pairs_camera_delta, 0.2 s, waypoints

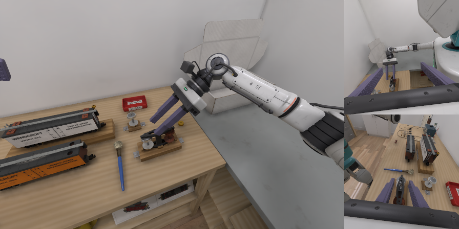R -52 36 445, -71 67 23, -35 -62 70, 48. L -174 -8 109, 83 -6 56, 46 64 -61, 128. Base. Camera 452, 0 -75 -67

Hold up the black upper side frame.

R: position x=+0 y=+13 z=+12 rotation rx=-0.5 ry=-0.4 rz=-0.3 | L: position x=+0 y=+0 z=+0 | base forward=+0 left=+0 turn_left=+0.0
